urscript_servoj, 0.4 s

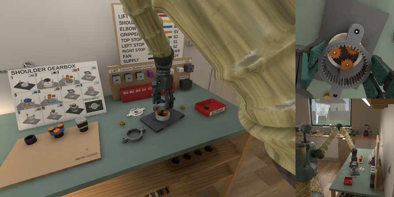R joints 140 19 -87 126 -125 49 -155, 160 -733 915, 0 0 -100, 42 -91 0, 73. Torso joints 527. Camera 365 -162 1263, -20 -86 -47, -97 24 -3
servoj([2.4485, 0.3273, -1.5187, 2.1909, -2.1745, 0.8616, -2.6966])
rq_move(89)
set_torso([0.527])

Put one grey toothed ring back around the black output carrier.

servoj([2.4488, 0.3430, -1.5047, 2.1932, -2.1605, 0.8432, -2.7052])
rq_move(108)
